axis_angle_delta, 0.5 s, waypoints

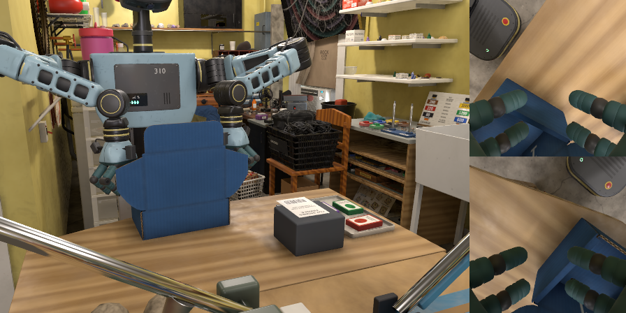R 425 -126 968, 8 0 -100, -60 80 -5, 35, tips 19 -26 111, 19 25 110, -19 25 110, -19 -25 110. L 412 167 979, 7 0 -100, 77 64 6, 37, tips 19 26 111, 19 -26 111, -19 -27 111, -19 26 111. Base. Camera 1385 -194 1290, -91 34 -24, 35 94 -1

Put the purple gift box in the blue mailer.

right position: -2.0 -4.9 3.7; rotation: -0.07 -0.01 1.00 52.3; gripper: 3.6; thumb: 0.0 0.0 0.0; index: 0.0 0.1 0.0; middle: 0.0 0.1 0.1; ring: 0.0 0.0 0.0
left position: -1.8 3.5 2.7; rotation: 0.08 0.01 -1.00 37.9; gripper: 3.7; thumb: 0.0 0.0 0.0; index: 0.0 -0.1 0.1; middle: 0.0 0.0 0.0; ring: 0.0 0.0 0.0
base: 0.0 0.0 0.0
